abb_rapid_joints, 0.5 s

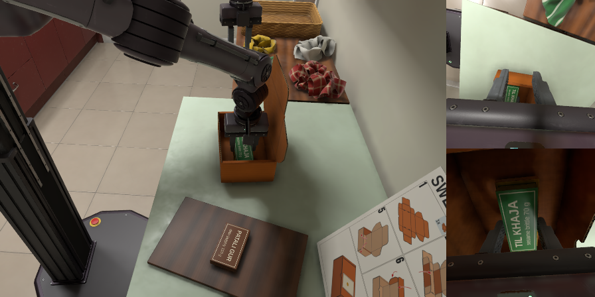R joints 68 2 -114 47 -48 7 51, 529 7 33, 0 21 -98, -100 1 0, 49. L joints 103 38 -124 88 -62 12 55, 530 231 225, 0 -4 -100, 100 9 0, 36. Torso joints 906. Base. Camera 420 -657 641, 6 73 -68, 100 -6 1
T_ROB_R: MoveAbsJ [68.3,1.8,-114.5,46.9,-47.9,7.5,51.0], vmax, fine, tool0;
T_ROB_R: g_MoveTo 49.2;
T_ROB_L: MoveAbsJ [102.6,38.4,-124.1,88.4,-61.9,11.7,54.9], vmax, fine, tool0;
T_ROB_L: g_MoveTo 36.3;
Set_torso [906.4];
Set_base [0.0,0.0,0.0];

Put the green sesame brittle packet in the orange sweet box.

T_ROB_R: g_MoveTo 64.7;
Set_base [-0.1,0.0,0.0];
